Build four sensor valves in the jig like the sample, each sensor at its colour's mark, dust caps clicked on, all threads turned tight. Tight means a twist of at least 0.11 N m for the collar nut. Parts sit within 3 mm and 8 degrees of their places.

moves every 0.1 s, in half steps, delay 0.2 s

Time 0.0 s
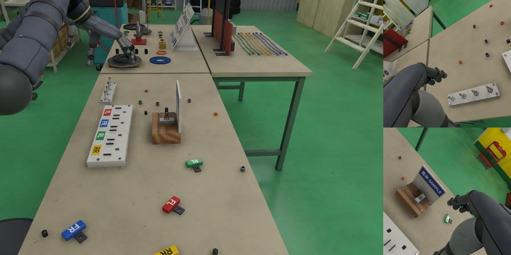C532 R442573456500600500592500540096t515488623i521606624m504606625r487607622l472604602e413561374 L384595563500600500408500460096t515512623i521394624m504394625r487393622l472396602e298593572

hold
Lm500502500
Li498500500m500519499r500511501l500502501
Li496500500m500544485r500542494l502524507
Li495500500m501555462r502564467l506554496
Lm502542456r503551448l507561468
Li498500500m502518469l504538454
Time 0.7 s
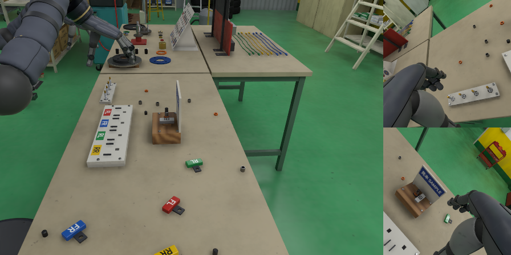C532 R442573456500600500592500540096t515488623i521606624m504606625r487607622l472604602e413561374 L384595563500600500408500460081t515512623i517394624m504438610r488437614l474423609e298593572

Lm501504487r501504479l502512463
Lm500501494l500500483
Lm500500495r500500495l501500494
Rm500498500
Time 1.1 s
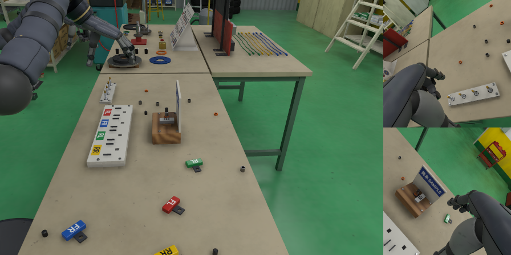C532 R442573456500600500592500540096t515488623i521606624m504606625r487607622l472604602e413561374 L384595563500600500408500460072t515512623i516395624m506456579r490461571l479461563e298593572

Ri498500500m500481499r500489501l500498501
Ri496500500m500456485r500458494l502476507
Ri495500500m502445462r502437467l506446496
Rm502458456r503449447l507439468
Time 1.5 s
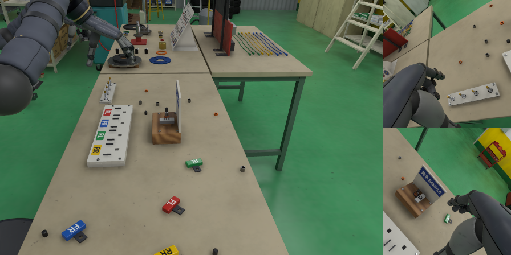C532 R442573456500600500592500540096t515488623i520606624m504594625r487600622l472602603e413561374 L384595563500600500408500460072t515512623i515394624m506456574r490460567l479461559e298593572

Ri498500500m502482469r502476456l505461455
Rr501496479l501489465
Rm500499494l500501483
Rm500500495r500500498
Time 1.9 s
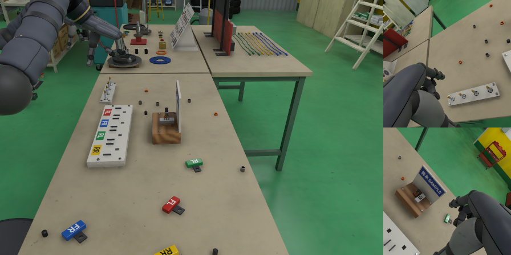C532 R442573456500600500592500540071t515488623i516604624m506544580r490540572l479538570e413561374 L384595563500600500408500460072t515512623i515394624m506456574r490460567l479461559e298593572

Rr500501496l501500497 B505500497
B517500489
Rr500500498 B533499478
R512506500r500500499 B546499469
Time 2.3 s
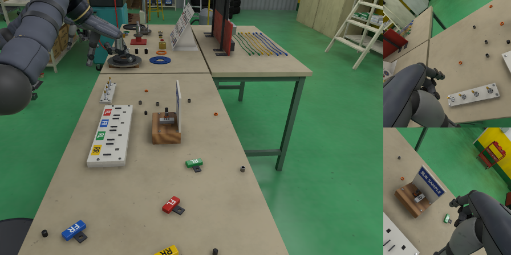C532 R442573456500600500592500540072t515488623i516605624m506544575r490540568l479539560e414561374 L385595563500600500408500460072t515512623i515394624m506456574r490460567l479461559e299593573

L514506499 B553498465
B554498464
B549498467
B539499475
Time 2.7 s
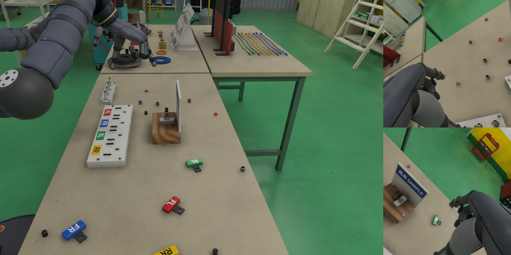C532 R464574449500600500595500531072t515488623i516605624m506544574r490540566l479539560e425561371 L417595561500600500405500469072t515512623i515394624m506456574r490460567l479461559e327593578

B524500485
R493496503 L492498502
hold
L490494501
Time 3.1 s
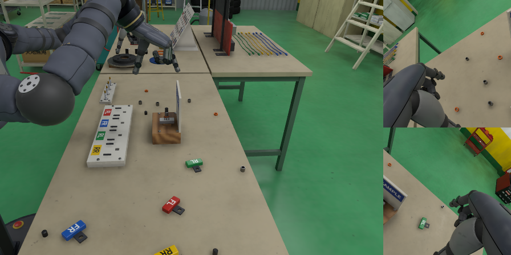C532 R478574443499600500597501525072t515488623i516605624m506544574r490540566l479539560e435561367 L438596558499600500403499475072t515512623i515394624m506456574r490460567l479461559e354593581

R497498498
hold
hold
hold
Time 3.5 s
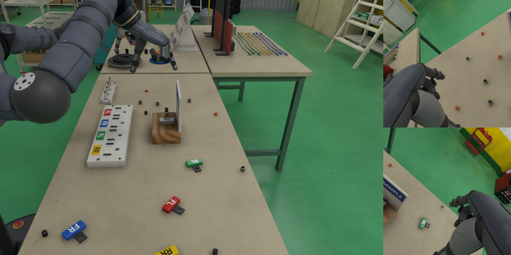C532 R476573444500600500597500525072t515488623i516605624m506544574r490540566l479539560e435561367 L436595558500600500403500475072t515512623i515394624m506456574r490460567l479461559e354593581

hold
R492498486501500494500t500506502i500494502 L491500506500500496500t500494502i500506502
R489500468503498488500t500512501i500489501 L486500515502500492500t500488501i500511501
R481500444i500488501 L475498522502500492500t500489501i500512501
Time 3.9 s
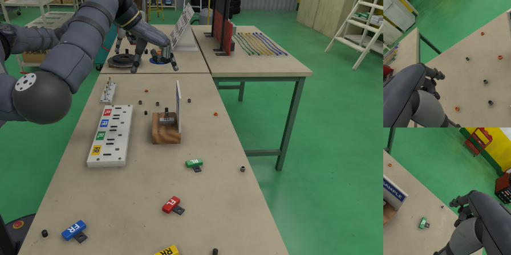C532 R476573444500600500597500525072t515488623i516605624m506544574r490540566l479539560e435561367 L436595558500600500403500475072t515512623i515395624m506456574r490460567l479461559e354593581

R473498422502496497500t500510499i500489496 L469496528501500494500t500489499i500511496
R466498406500494500500t500508495i500488489 L462498535t500491495i500512489
R464500398500494500500t500511489i500487483 L458500542t500489489i501513483
R466500395499492502500t501512484i501489486 L451502550t501489483i501511486
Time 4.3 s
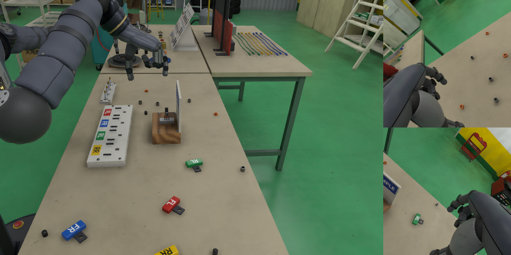C532 R472573430506600502596494527050t515502624i516589623m506544574r490540566l479539560e430563355 L431595564505600501403505475049t515498624i516411623m506456574r490460567l479461559e345592584

R464502394499492502500t501511487i501490493 L448502555t501490487i501510493
R463508395500490500500t501512492i501490498 L446504554t501489492i501510498
R464520398500490500500t500510497i500495500 L448510550t500490498i500505500
R468536403499490502500t500504499i500496500 L452516548500502500500t500495499i500505500e396350471
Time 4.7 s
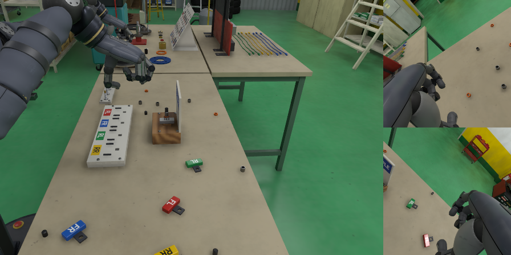C532 R464574408506600502594494532027t517517608i517574608m506544574r490540566l479539560e416567336 L421595574505600501403505475027t517484608i517426608m506456574r490460567l479461559e327584586

R471554410499492502500i500498500 L454522549i500502500e421382464
R475570419500492500500t500499500 L456536548
R478582433500490500500t500503500 L459550543t500498500
R481588444500490500500t500501500 L466560536t500500499i500502499
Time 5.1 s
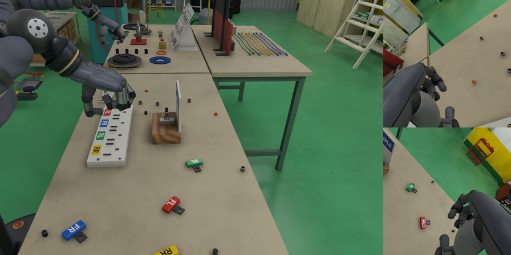C532 R457583388506600502592494539018t517523607i517568608m506544574r490540566l479539560e393571320 L411600585505600501403505476017t517477606i517432608m506456574r490460567l479461559e306558581

R482596449500492500500t501505498i501494498m500500499r500500499l500500499 L472564530t500494498i501507497m500500498r500499498l500499499
R485600456500494500500t501502500i500499500m501500500r500500499 L477568526t500498499i500502499m500501500r500499499l500499500
R488602462500494500500t501504499i501496499m500500499e445492494 L479570522t501493499i501505499m500500498r500499498l500499499
R491596469500494500500t500500501i500502501m500500501r500500501 L480572521t500501501i499496502m500500501r500500501l500500501
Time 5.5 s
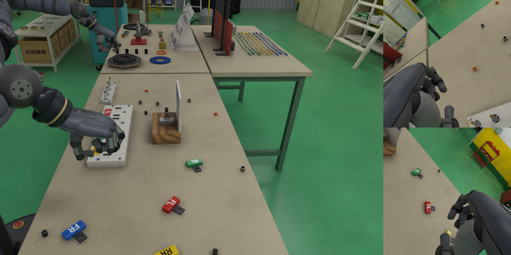C532 R453605375506600502589494545013t517527606i518565607m506544574r490540566l479539559e366569313 L403614593505600501403505476011t517473605i518436606m506457573r490460565l479461559e299552577

R494584475500494500500r500500501l500500501 L482570517
R493560484e493476503 L488558512t500503501m500500502
R496534491e501452505 L493544507
R499522495e506434509 L493536507
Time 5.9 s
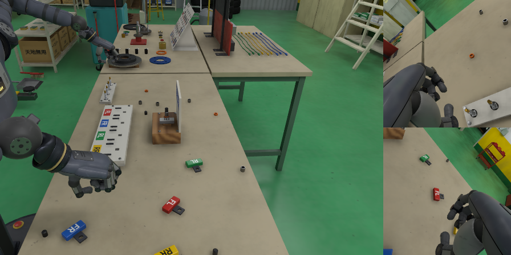C532 R451622369505600503587494549013t517527606i518566608m506543574r490540566l479539560e361568313 L400627596505600501403505476013t517473606i517433608m506457574r490460566l479461559e300552578

R498514499e511450509 L493538507
L493540507
R500500500 L494536506
L496530502501500498500
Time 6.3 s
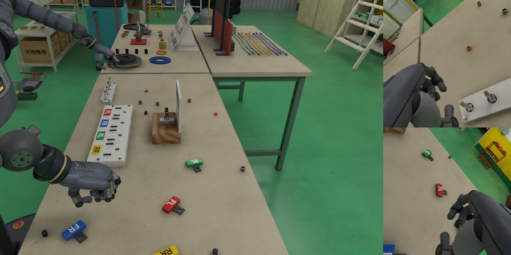C532 R451626369505600502587494549014t517527607i518567608m506544574r490540567l479539560e363558314 L399636598505600501403505476014t517474606i517432608m506457574r490460566l479461560e301554579

L496518502
hold
hold
hold
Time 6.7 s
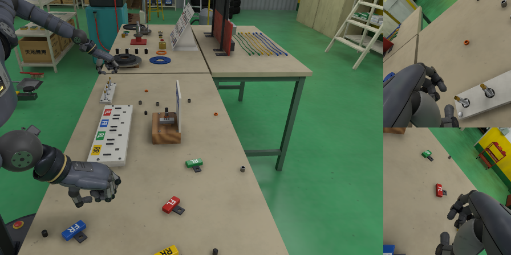C532 R451626369505600503587494549014t517527607i518567608m506544574r490540567l479539560e363557314 L398641598506600501403506476014t517474606i517432608m506457574r490460566l479461560e303556580

hold
L506516494
L511532490
L511538490499500502500
L506534494
L500530496
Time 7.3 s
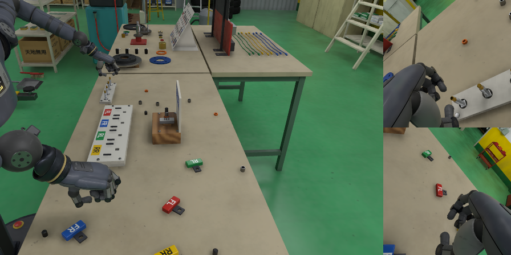C532 R451626369505600503587494549014t517527607i518567608m506544574r490540567l479539560e363557314 L399645597506600501403506476014t517474606i517432608m506457574r490460566l479461560e305559581

L499524497
L500514500
hold
hold
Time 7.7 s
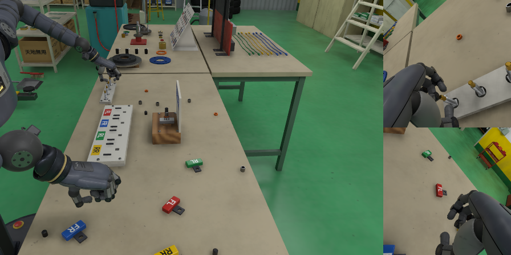C532 R451626369505600503587494549014t517527607i518567608m506544574r490540567l479539560e363557314 L400651596505600501403505476014t517474606i517432608m506457574r490460566l479461560e306562582

hold
Lt501495500i501505500
hold
Lt500496500i500505500
Lt500498500i501505500
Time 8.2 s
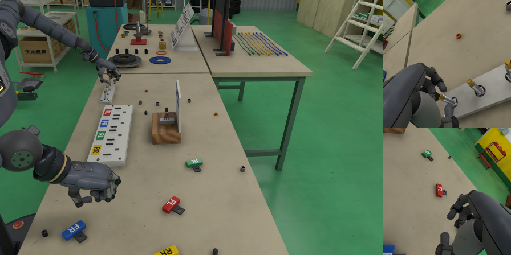C532 R451626369505600503587494549014t517527607i518567608m506544574r490540567l479539560e363557314 L400651596505600501403505476009t518470606i518436608m506457574r490460566l479461560e307562582

Li501505500
Lt500498500i501505500
Lt500497500i500505500
Lt500497500i500505500
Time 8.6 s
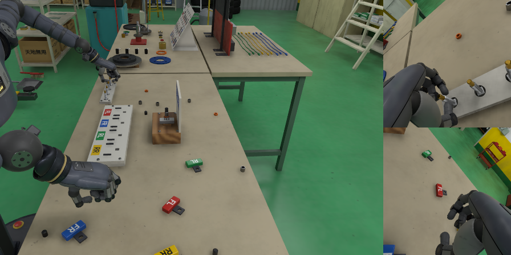C532 R451626369505600503587494549014t517527607i518567608m506544574r490540567l479539560e363557314 L400651596505600501403505476004t518468606i519441608m506457574r490460566l479461560e307562582

Lt500496500i500505500
Lt500500499i500501499
Lt501498498i501503497m500500498r500500498l500500499
Lt500496497i501505496m500500497r500500497l500500497
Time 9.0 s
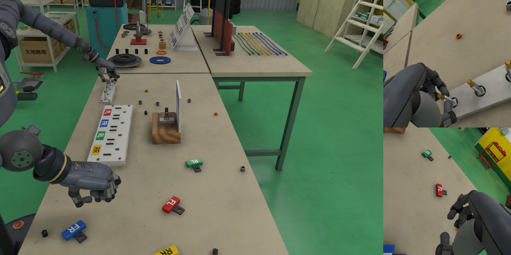C532 R451626369505600503587494549014t517527607i518567608m506544574r490540567l479539560e363557314 L400651596505600501403505476000t518466607i519445609m506457574r490460566l479461560e307562582

L500498500t501495497m500500497l501500497
L500490500t500494498i501506498m500500497r500500497
L500482500m500500497r500500497l501499498
L500478500i501506497m500500497l500500498
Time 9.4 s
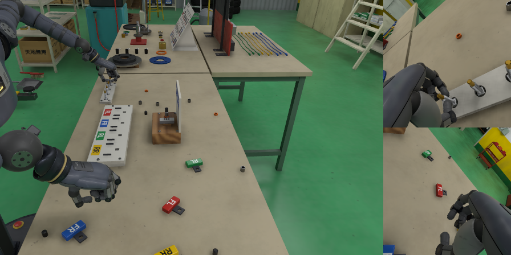C532 R451626369505600502587494549014t517527607i518567608m506544574r490540567l479539560e363557314 L400651597505600501403505476000t518465606i519445607m506457571r490460563l479461557e307562582

L501468498m500500497r500500497l500500498
L501456498m500500497r500500497l500500498
L507446485
L518446455m500500497r500499497l500499498
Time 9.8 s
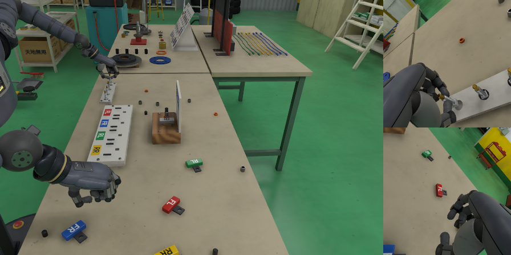C532 R451626369505600502587494549014t517527607i518567608m506544574r490540567l479539560e363557314 L400644596505600501403505476000t517465606i519446608m506456567r491460560l479460554e305558581

L530458427
L540478412
L544492405t501494497m500499498r499499499l500499499
L543498402
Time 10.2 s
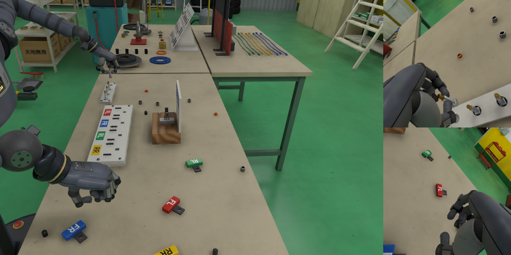C532 R451626368505600503587494549014t517527607i518567608m506544574r490540567l479539560e363557314 L405635583505600501403505476000t517465606i519446608m507456564r491459557l479459552e305559581

L543500402
L544500401r500498499
L544500401
L543500402
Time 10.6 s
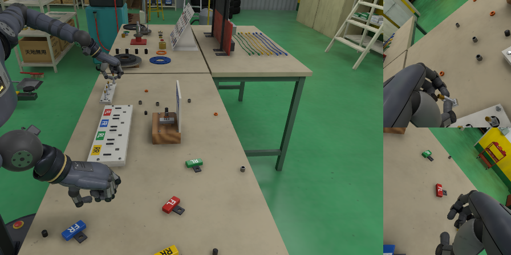C532 R451626369505600502587494549014t517527607i518567608m506544574r490540567l479539560e363557314 L413635565505600501403505476000t518465606i519446608m507455563r490458556l478458551e311569584

L543500402
L543500400e603590485
L543502400e609580475
L543502402
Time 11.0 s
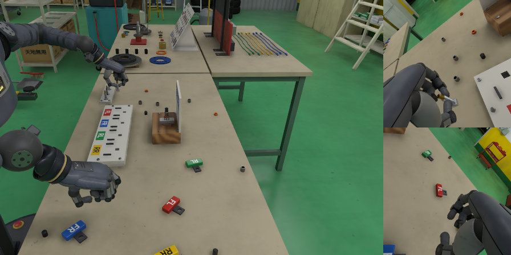C532 R451626369505600502587494549014t517527607i518567608m506544574r490540567l479539560e363557314 L424635541505600501403505476000t518465606i519446608m507455563r490457556l478458551e333594584

L537514413
L529532433
L516542458
L506540483
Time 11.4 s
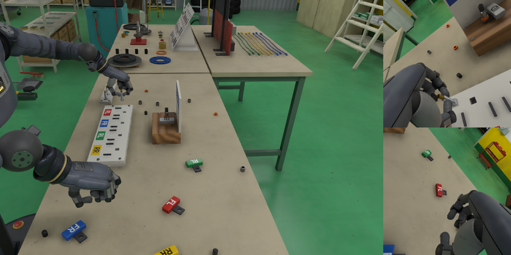C532 R451626369505600502587494549014t517527607i518567608m506544574r490540567l479539560e363557314 L431637524505600501403505476000t518465606i519446608m507455563r490457556l478458551e350605578

L500528496
L499514502
hold
hold
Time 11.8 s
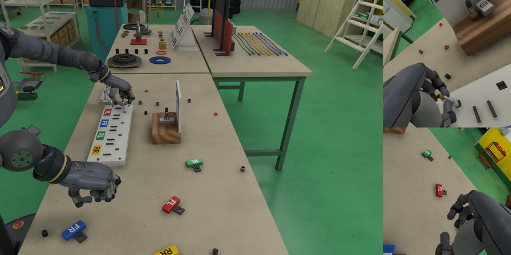C532 R451626369505600502587494549014t517527607i518567608m506544574r490540567l479539560e363557314 L433644520505600501403505476000t518465606i519446608m507455563r490457556l478458551e354611574

hold
L501502498501496498500
L501506498503492499500
L499508497
L500508500
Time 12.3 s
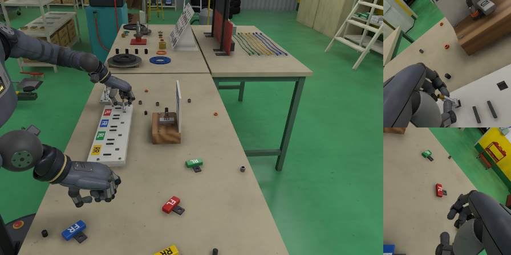C532 R451626369505600503587494549014t517527607i518567608m506544574r490540567l479539560e363557314 L433645520506600502404506474000t518465606i519446608m507455563r490457556l478458551e354611574

L502508501
L502506504
L501506503
L500508500
